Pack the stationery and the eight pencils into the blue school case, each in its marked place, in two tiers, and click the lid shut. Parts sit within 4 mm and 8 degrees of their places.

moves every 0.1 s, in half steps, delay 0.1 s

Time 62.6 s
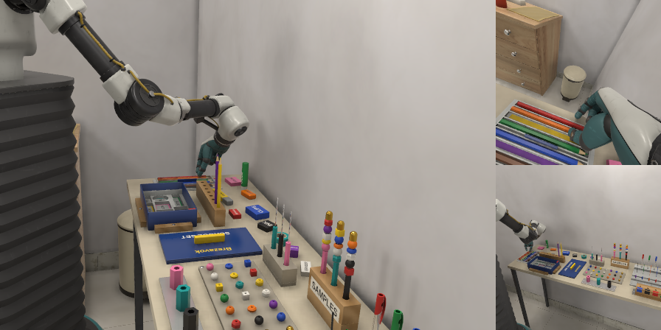C517 R465618606467593488474503596010t515529624i515565625m507543571r490540562l478540557e432554537

R486442490506508487500m500500502r500500502l501499503
R477438484506512479500m500500502r500500502
R468436479507516472500m500500502r500500502
R464436478508520466500
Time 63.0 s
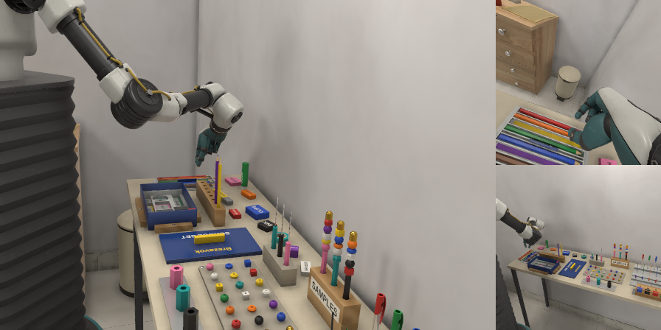C517 R463609604474596492479502598010t515529624i515565625m506544573r490540564l479539559e432552524

R460440483508520466500
R465450488507516472500
R475464494505512481500
R487482498
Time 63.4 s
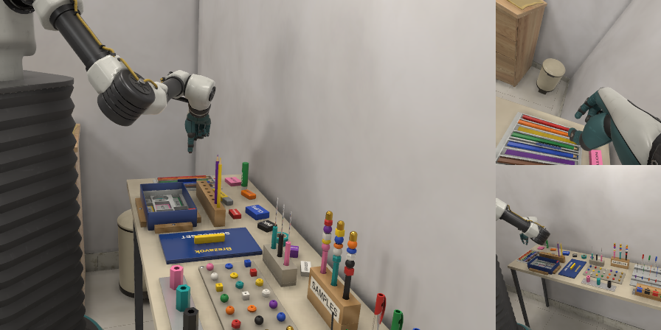C517 R457596600497600500493500600010t515529624i515565625m506543574r490540565l479539560e432544502

R496494501
hold
hold
hold
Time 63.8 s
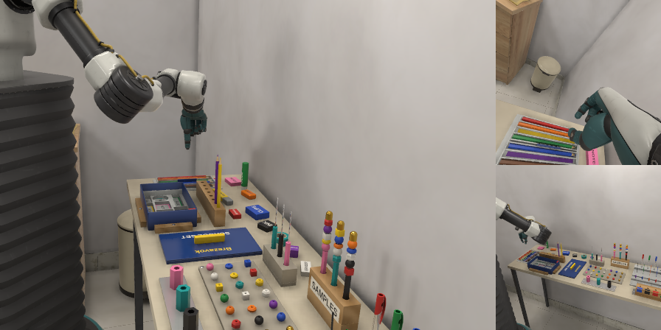C517 R456595600500600500494500600010t515529624i515565625m506543574r490540565l479539560e432543501

hold
hold
R498498502
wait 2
R498498502500500498500 B500500497
B500500485
B499500467
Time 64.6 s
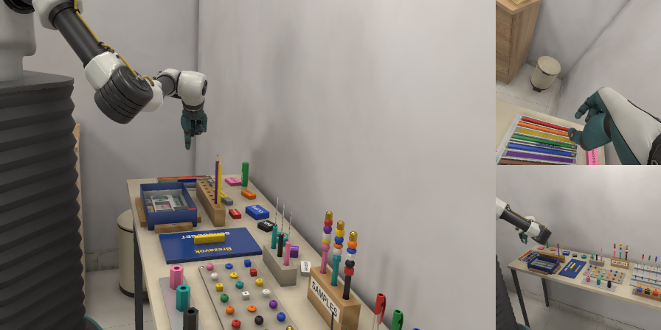C517 R456595599500600500495500600010t515529624i515565625m506543574r490540565l479539560e431544500

B498500450
B498500441
B499500440
B499500447
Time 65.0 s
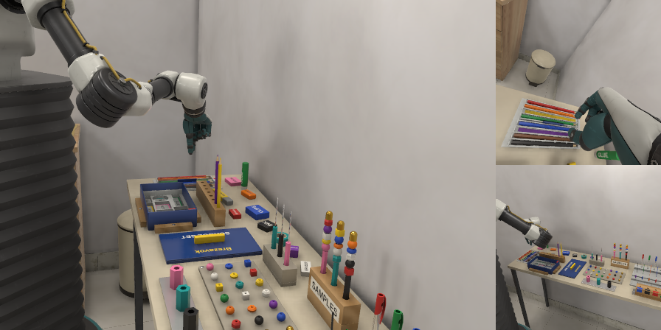C517 R461595584500600500507500600010t515529624i515565625m506543574r490540565l479539560e424544489

B499500461
B499500481
hold
hold
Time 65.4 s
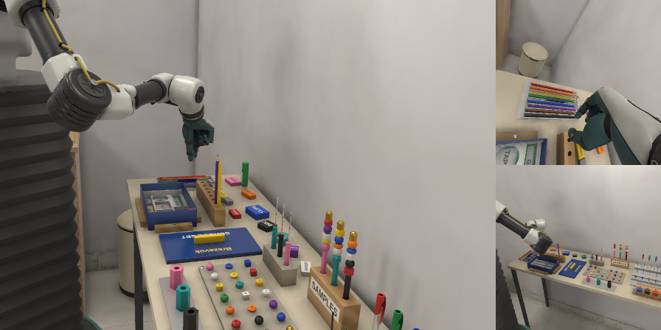C517 R463595569500600500519499598010t515529624i515565625m506543574r490540565l479539560e415544479

R503496491498506490500 B500500500
R506494477494512479500
R509490458489518463500
R511486447486524454500
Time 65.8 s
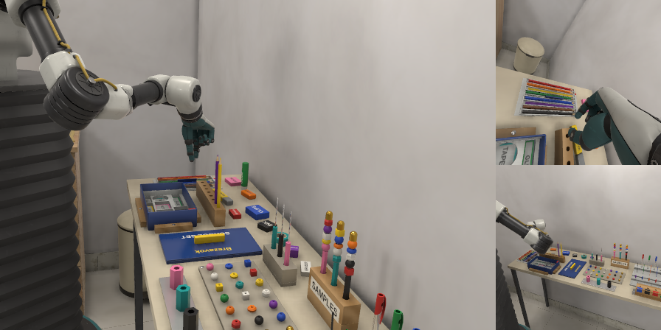C517 R464595567507600499523500597010t515529624i515565625m506543574r490540565l479539560e414542476

R514484441483526448500
R518486440478528445500
R521488433473532442500
R524488429467536439500
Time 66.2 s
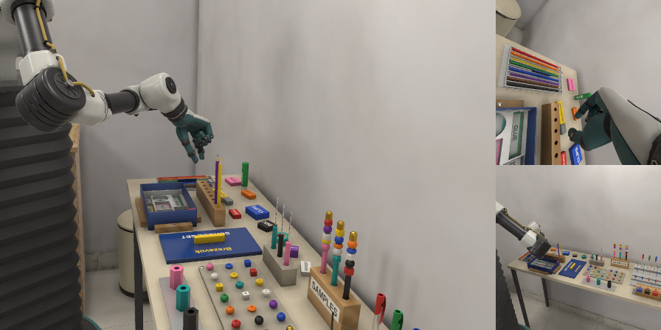C517 R469592555539591484539500592010t515529624i515565625m506543574r490540566l479539560e403544471

R526488426463536440500
R526490428460536444500
R526494439464528456500
R530504450472520468500
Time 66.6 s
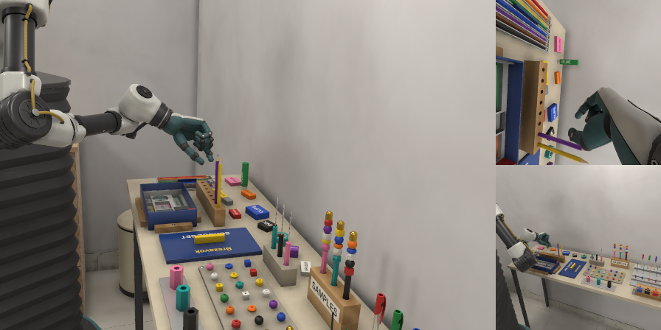C517 R475589538563562453560500580010t515529624i515565625m506543574r490540566l479539560e385556478

R531510460483510483500
R529514470493504493500
R519510482
R507506493
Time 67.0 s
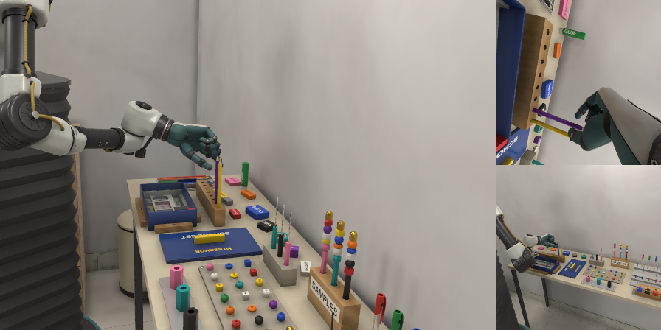C517 R481591528566546440567500574010t515529624i515565625m506543574r490540566l479539560e387556477

hold
hold
hold
Rt500504500i501495500
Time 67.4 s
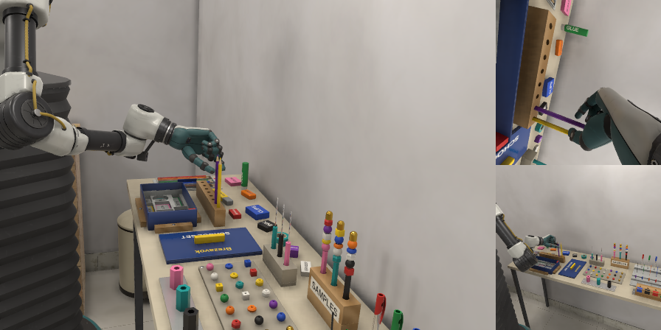C517 R482591528566546440567500574010t515529624i515565625m506543574r490540566l479539560e387555477

hold
Ri501495500
Rt499504500i500495500
Ri500495500
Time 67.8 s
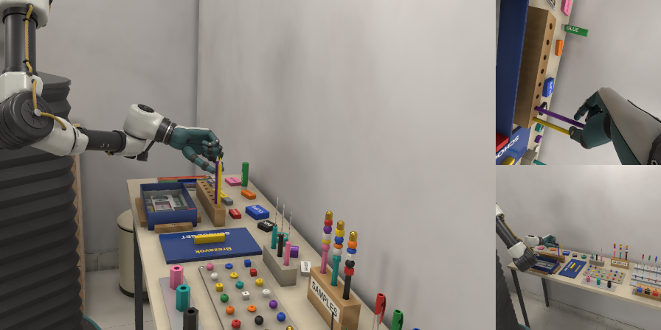C517 R482591528566546440567500574004t516533624i516560626m506543574r490540566l479539560e387555477

Rt499504500i500495500
Rt500504500i501494500
Rt500501500i500497500
Rt501505498i501494497m500500499l500500499
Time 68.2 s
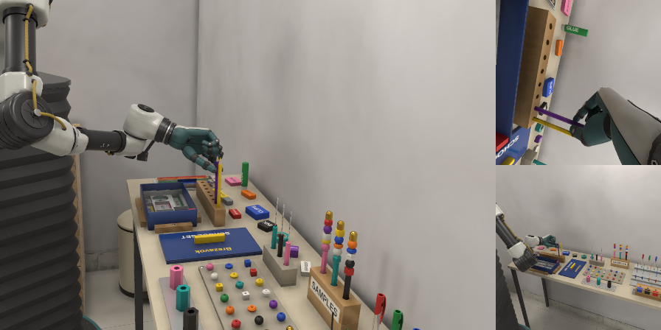C517 R482591528566546440567500574000t515536625i516556626m506543574r490540566l479539560e387555477

Rt502509496i502490495m500500497r500500497l500500497
R500494502t502512496i502490495
R500478502m500500497r500500497
R501456504t501511497m500500497r500500497l501501498
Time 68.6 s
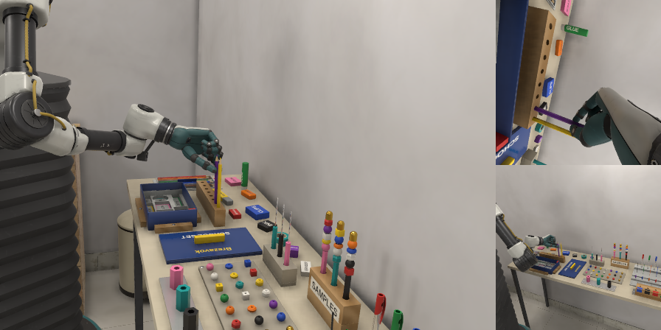C517 R482591528566546440567500574000t515536624i516554625m506544572r490540563l479539557e387555477

R508438513501498504500i502489496m500500497l501501498
R519434527502494514500m500500497r500500497l501501498
R533448559509486529500m500500497r500500497l500500498
R538470591518480544500
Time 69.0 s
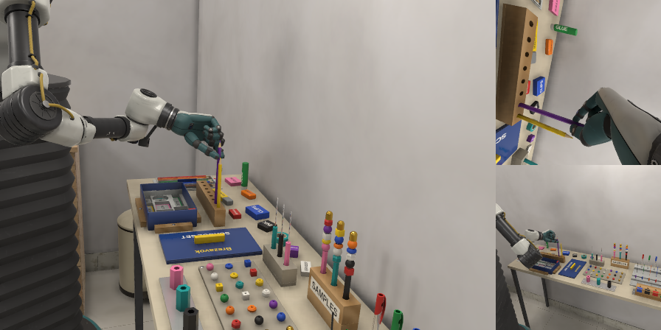C517 R484579531564551443565503576000t515537624i517554625m506544568r490540560l479540555e399549474

R534490610526476554500m500500497r500501498l500500498
R527502617531472562500
R514518613532470563500
R501532609532468563500m500501498r499501499l500501498
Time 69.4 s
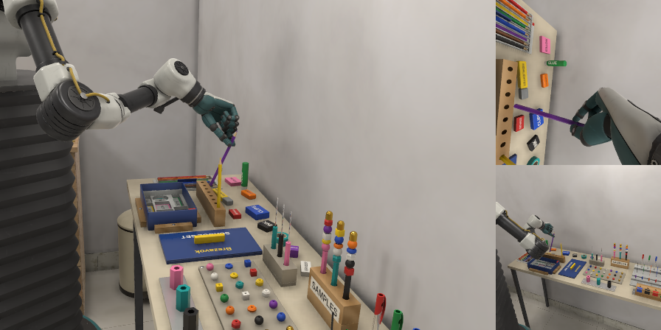C517 R490580553547581464548511587000t515537624i517554625m506544565r490540558l479540553e415550486

R486550602530464566500
R473562590526460565500
R463572580519458564500r500501499
R456578573515458560500
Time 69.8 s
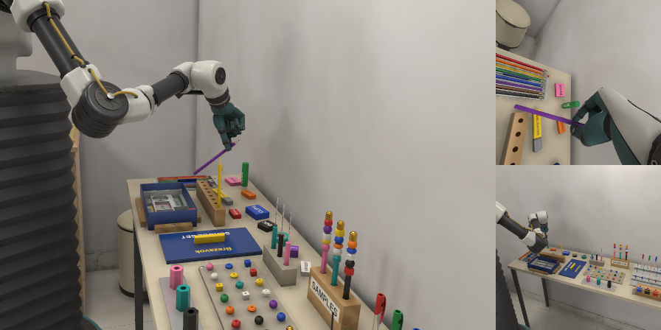C517 R487589571517598486522510597000t515537624i517554625m506545563r490541557l478541551e421552498

R450578564510460555500
R451570553506464548500
R455562543503468540500
R463550533501474530500
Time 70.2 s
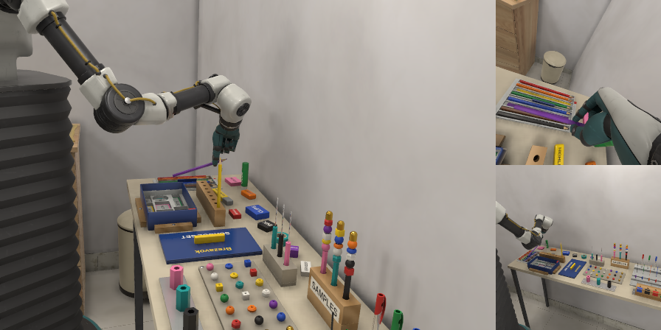C517 R477605585480598493491505599000t515537624i517554625m506545563r490542556l478541551e424555521

R470538524498480523500
R482520511498488513500
R491506504
hold
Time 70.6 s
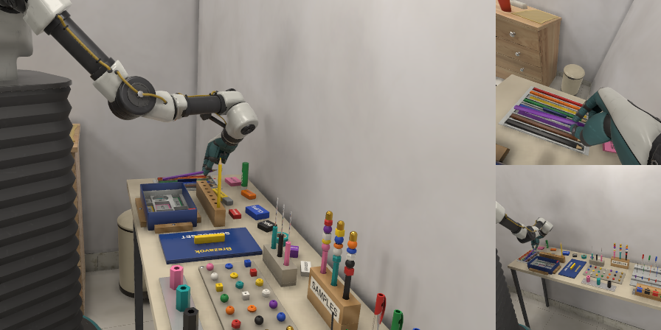C517 R471614590465593489476502597000t515537624i517554625m506545563r490542556l478541551e427551538

hold
Rt503511496r500501499
hold
R496496499
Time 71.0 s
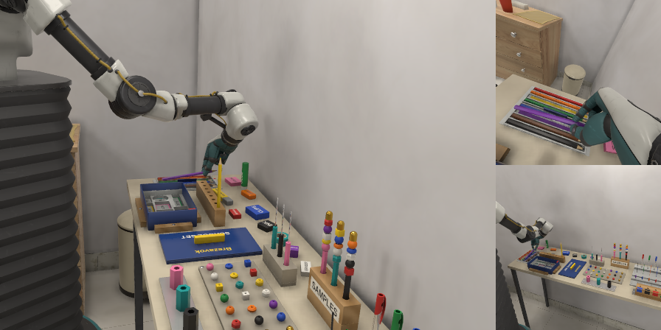C517 R471614590465593489476503597000t515537624i517555625m506545563r490542556l478541551e427551538

R495494497
hold
hold
hold
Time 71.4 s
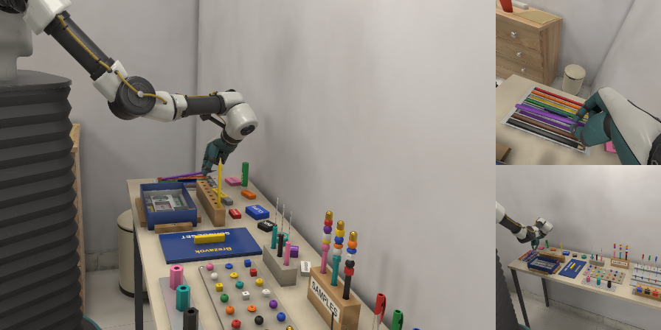C517 R470613590465593489476503597000t516537624i517555625m506545563r490543556l478541551e427551537

R496510499500498500500
R494522499
R494526499
R496520499
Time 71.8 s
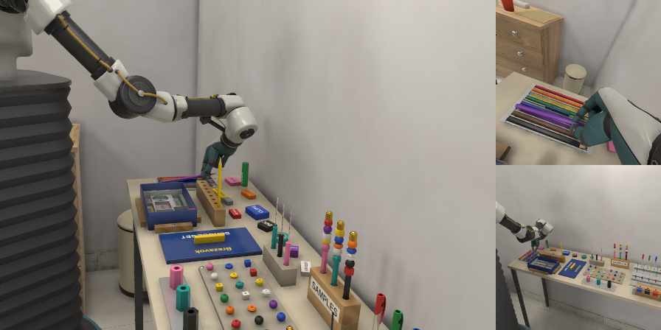C517 R470617589465593489475502597000t516537624i517555625m506545563r490543556l478541551e427551539

R496510499
hold
hold
Rt502508498i501492497
Rt500503499i500497499
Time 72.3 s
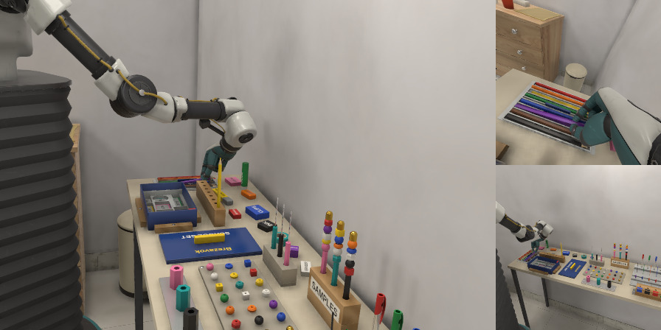C517 R470619589465593488475503597000t516537624i517555625m506545563r490543556l478541551e427551540

Rt500499500i500501500
Rt500497500i500503500
Rt501495500i500505500
Rt500492500i499509500m500498503r500500503l500500503
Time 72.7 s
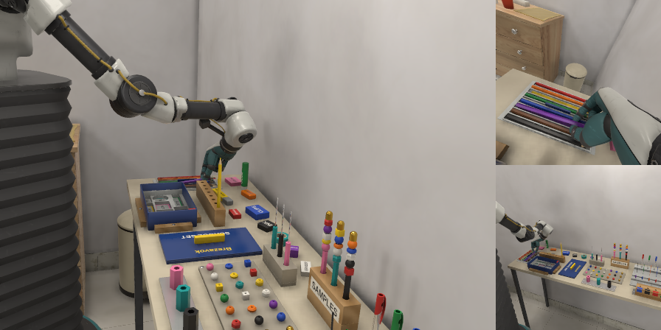C517 R470619589465593488475503597003t515534624i517558625m506545563r490543556l478541551e427551540

Rt500495500m500497505r500499503l500499503
Rm500499507r500498507l501498506
R498494498i499501500m500500504r500499503l500499504
R498478498m500500503r500500502l500500503
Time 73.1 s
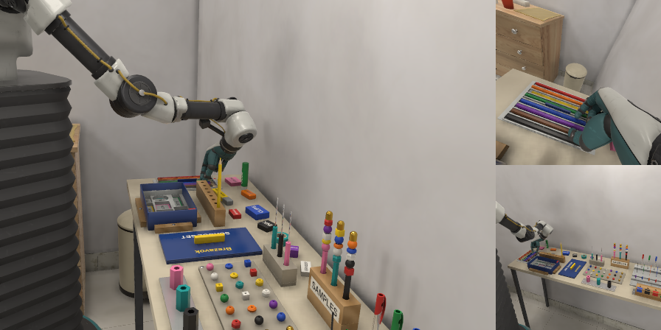C517 R470619589465593488475503597010t515529624i516565626m506543569r490541562l479539556e427551540

R497462496500502498500m500500502r500500502l500500502
R499456484502508489500m500500502r500500503
R501462469503516483500m500500502r500500502
R499466460504520477500m500500502r500500502l501500501
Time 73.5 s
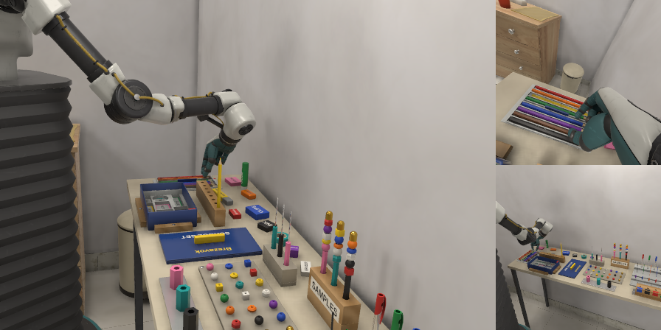C517 R470613587469595490479503598010t515529624i515565626m506542571r490541564l478540558e426553533

R500468451505526471500
R500470443504530463500m500501502l500500501
R503470435503534457500r500499501
R502470431500540451500
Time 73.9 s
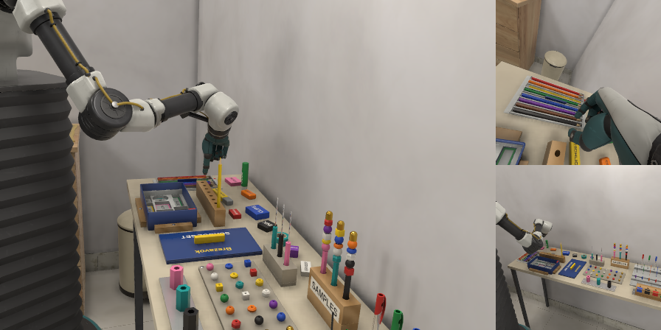C517 R472607575494600497502503600010t515529624i515565626m507543574r490541565l478539559e417555500

R503468426495544448500
R502468429491542449500
R504470432487540449500
R507472434485540452500
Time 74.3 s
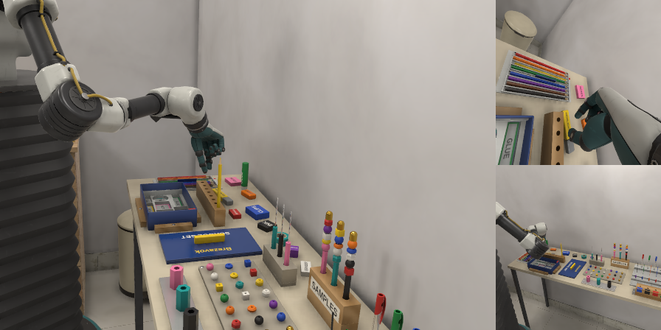C517 R474601562523597491528502596011t515529624i515565626m507543574r490540566l478539559e410550482

R509472433479542453500
R510472431473544452500
R513472425467550449500
R515472422463552450500
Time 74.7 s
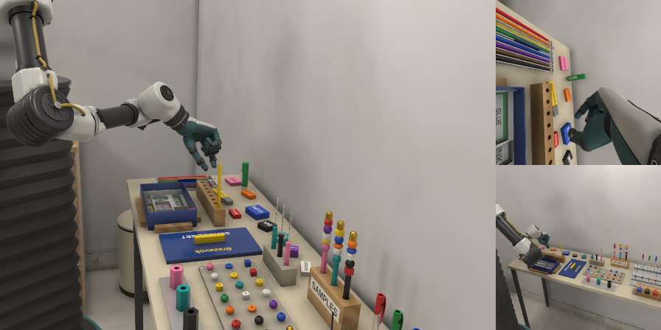C517 R476595547547582468555501583011t515529624i515565626m507543574r490540566l478539559e397553477

R516472420457552455500
R517476426457548461500
R519488434465538472500
R521500446475524482500
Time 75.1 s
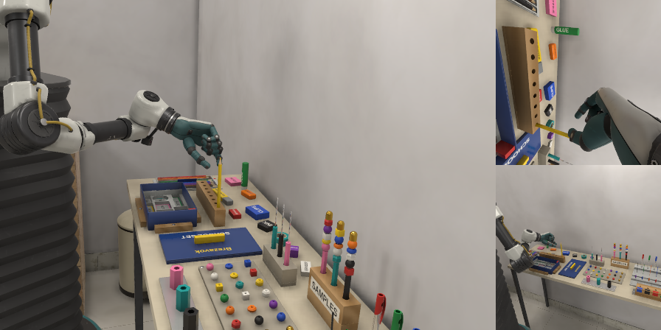C517 R480589529550552431581499558011t515529624i515565626m507543574r490540566l478539559e386562487

R521508456486512492500
R519512468493506497500
R511508482
R503502495
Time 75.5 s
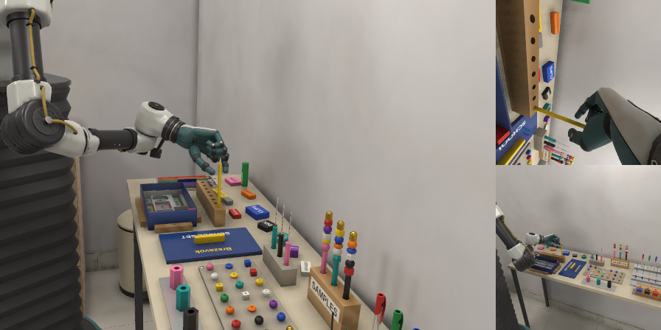C517 R484591521548546425584500554011t515529624i515565626m507543574r490540566l478539559e389560485

hold
hold
hold
hold
R501498504
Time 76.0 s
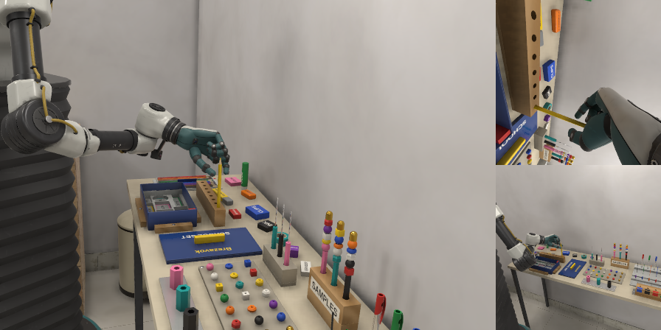C517 R484591521548545425585500553011t515529624i515565626m507543574r490540566l478539559e389560485

R501498506
hold
hold
hold
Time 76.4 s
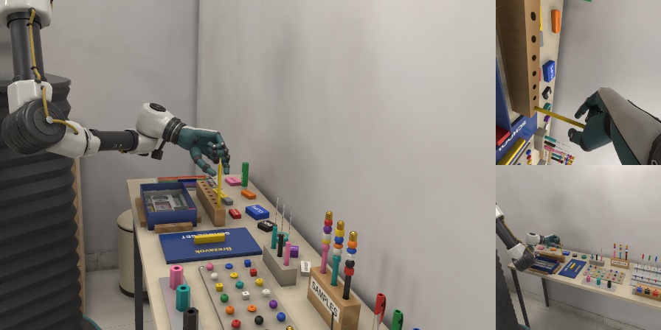C517 R484591521548545425585500553011t515529624i515565626m507543574r490540566l478539559e389560485

Rt499504500i500495500
hold
Ri501494500
Rt500503501i501494500
Rt501503500i501494500
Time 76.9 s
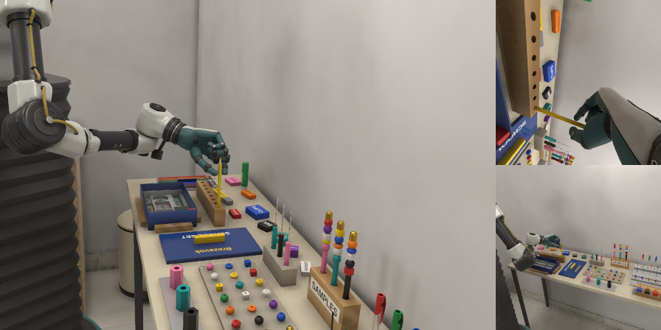C517 R484591521548545425585500553003t515533624i516558626m507543574r490540566l478539559e389560485

Rt500504500i500494500
Rt500505500i500494500
Rt500502500i500497499
Rt501506498i502493497m500500499r500500499l501500499
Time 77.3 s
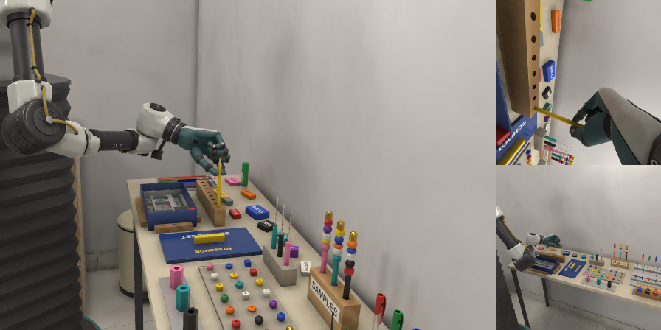C517 R484591521548545425584500553000t515535625i516554626m507543574r490540566l478539559e389560485

Rt502511496i502490496m500500497r500500497l501500497
R498488502t502514495i502491496
R498470502t501514495i501493496m500500497r500500497
R499450508500496502500t500513496m500500497r500500497l501500498
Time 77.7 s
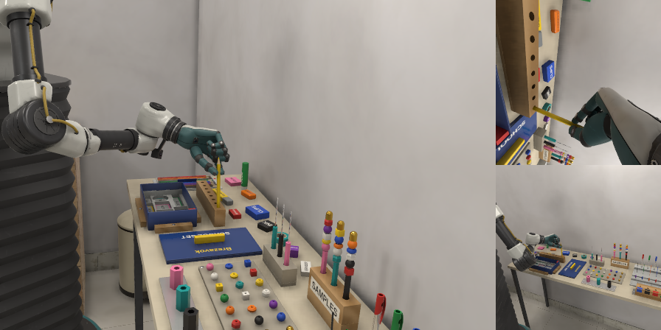C517 R484590521548545425584500554000t516534625i517551625m507543571r490540563l479540557e390560485

R499436518503492506500i501491496m500500497l501501498
R497436543509480515500t501510497m500500497r500500497l500500498
R498444580515464528500i502489496m500500497r500500497l500500498
R497460608521452541500
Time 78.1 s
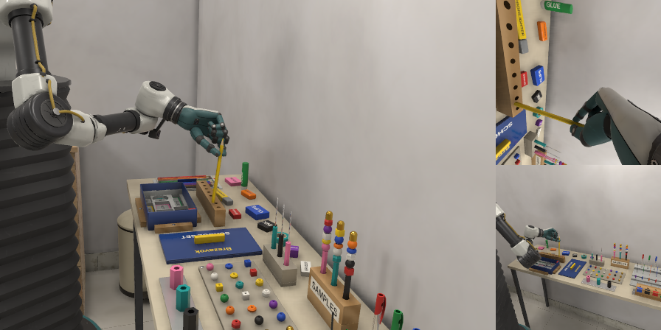C517 R484579527551552432579503562000t515537624i516554626m507543568r490540560l479540554e395556481

R499478620525450548500i502488495m500500497r500501498l500501498
R501500620526454552500
R501518618526458556500
R494538613527462558500i502489496m500501498r499501499l500501499
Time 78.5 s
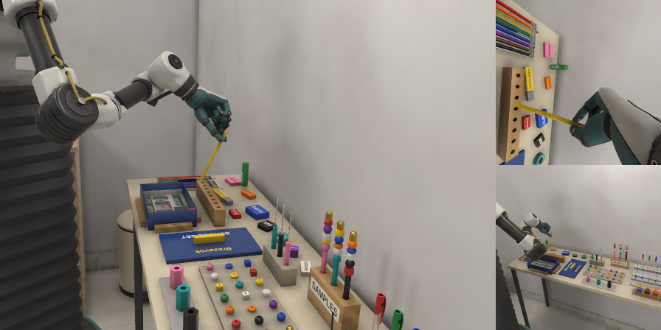C517 R484578554545581463547514587000t515536624i516554625m507543564r491541558l479541552e410552486

R484554606525462559500
R477566602525462559500
R472572596523462559500m500501499r500501499
R469574591518464558500
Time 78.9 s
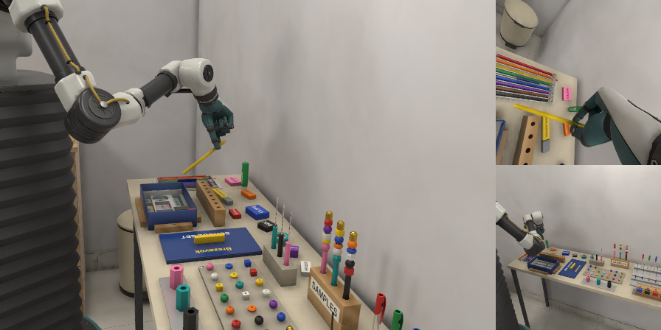C517 R479591575515598485516513598000t515536624i517554626m507545563r490541557l478542551e416556503

R467576587514464556500
R468572583511466551500
R472560570508472543500
R474552559505476538500
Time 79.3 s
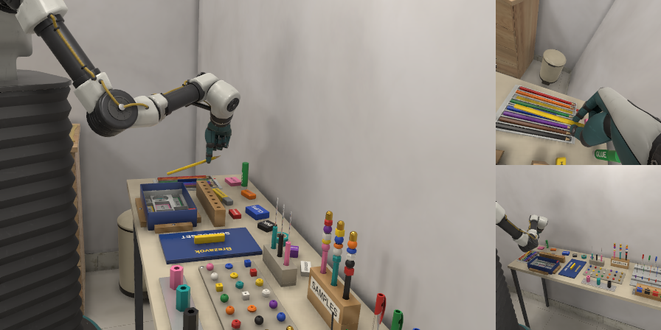C517 R472605590485599492492507599000t515536624i517554626m507545562r490542556l478542551e419558521

R478542547501478530500
R480534538500482524500
R486520523499488514500
R492508510499496506500
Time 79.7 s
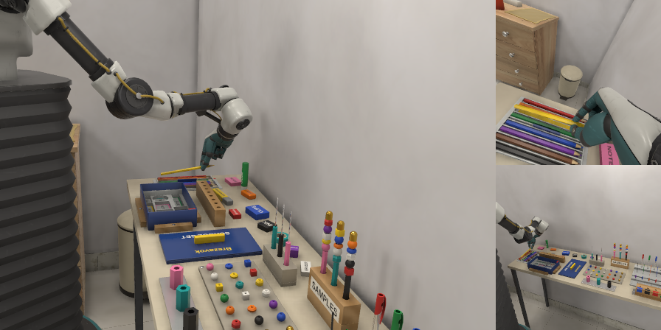C517 R468613600466593490477502597000t515536624i517554626m507545562r490542556l478542551e424553542

hold
hold
hold
R498496498500500500500
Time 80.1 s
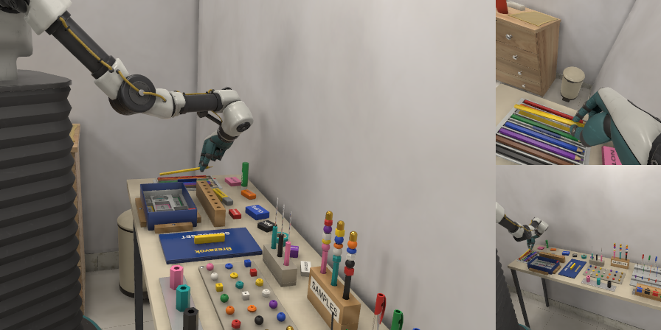C517 R467614600465593489476502597000t515536624i517554626m507545562r490542556l478542551e425551545

hold
R496504499
R493516497
R493524495
R495522497500498500500
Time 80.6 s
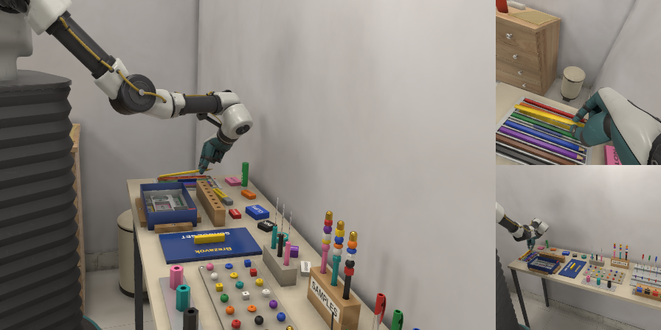C517 R467617600465593489476502597000t515536624i517554626m507545562r490542556l478542551e425551546

R496514499
hold
hold
hold
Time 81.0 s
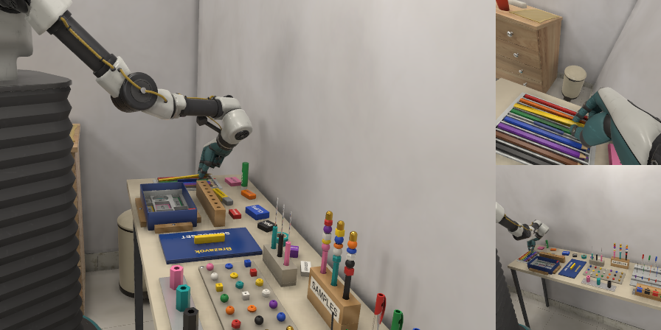C517 R466619600464593489475502597000t515536624i517554626m507545562r490542556l478542551e426550547

hold
hold
hold
R496494499
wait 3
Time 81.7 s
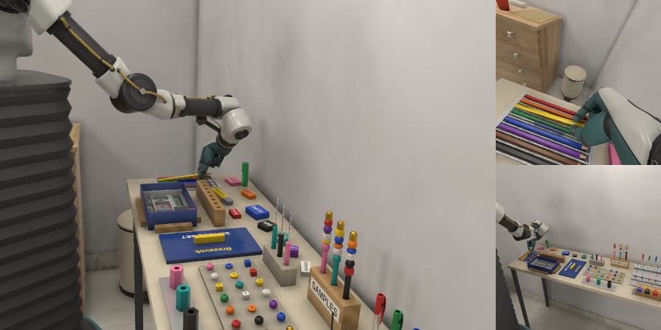C517 R466619599464593489475502597000t515536624i517554626m507545562r490542556l478542551e426550547

R500498500500502500500
R500498502500504500500
R500496502
hold
hold
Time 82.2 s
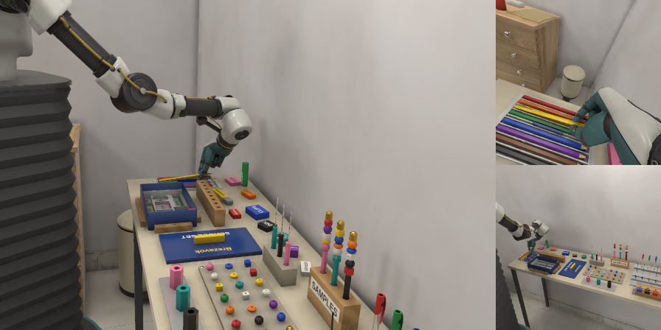C517 R467619600464593489476502597000t515536624i517554626m507545562r490542556l478542551e426550547

Rt502505499i501494498
Rt501500500i500499500
Rt500498500i500502500
Rt500496500i500504500
Rt500490500i499513499m500500502r500499502l500499501
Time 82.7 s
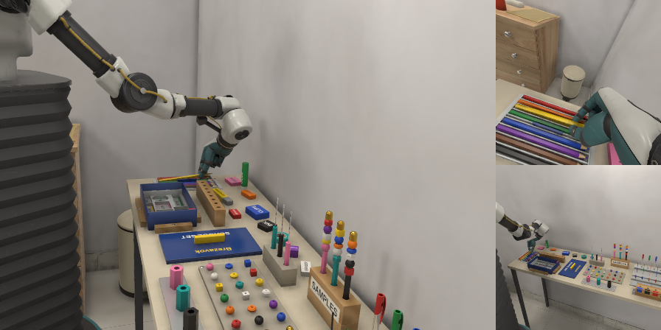C517 R467619600464593489476502597001t515535624i516555626m507545562r490542556l478542551e426550547

Rt500478500i499523499m500497504r500497503l500498504
Rt500481500i499522500m500499505r500499506l500499503
Rt500488500m500498508l501499505
Rm500500506r500500503
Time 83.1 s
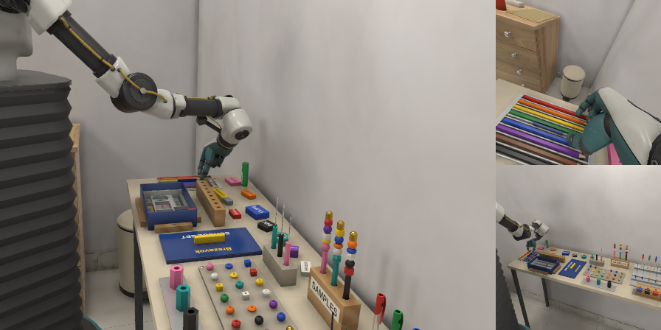C517 R467619600464593489476502597028t515517624i515576625m507543566r490540560l478540554e426550547

Rm500500506r500500502l501499504
Rr500500502l500500502
Rr500500502l500500502
R496486499r500500502
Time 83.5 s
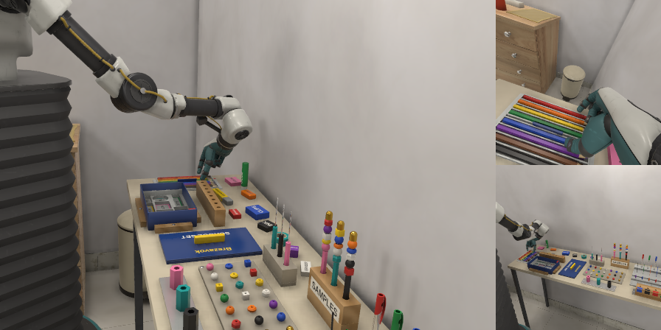C517 R467619600464593489476502597035t515513624i515581626m507543574r490540564l479539558e426550547

R496470499r500500502
R503458485499498494500
R514458463500492488500
R527468434502488479500
